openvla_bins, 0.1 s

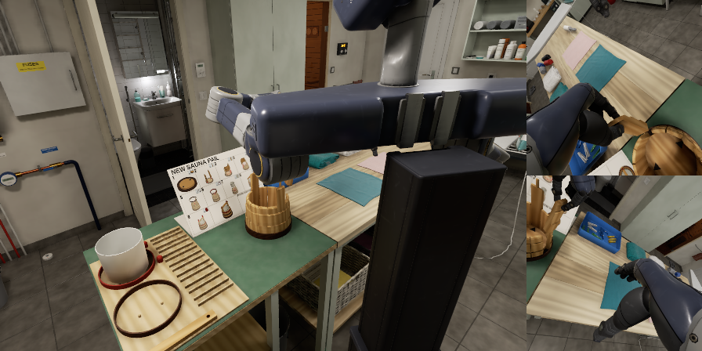R 381 -104 1098, 4 89 45, -44 -39 81, 96, tips 15 -12 123, 21 106 124, 4 106 125, -13 107 122, -28 104 102. L 120 -83 1178, -13 92 37, -91 4 -41, 1, tips 15 -34 124, 16 -56 126, 7 -45 63, -10 -43 56, -22 -41 51. Base. Camera 1645, -4 -89 -45

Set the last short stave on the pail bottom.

128 128 128 128 128 128 255 128 128 128 128 128 128 128 128 128 128 128 128 128 128 128 132 140 137 128 125 127 1 128 128 128 128 128 128 128 128 128 128 128 128 128 128 128 128 128 128
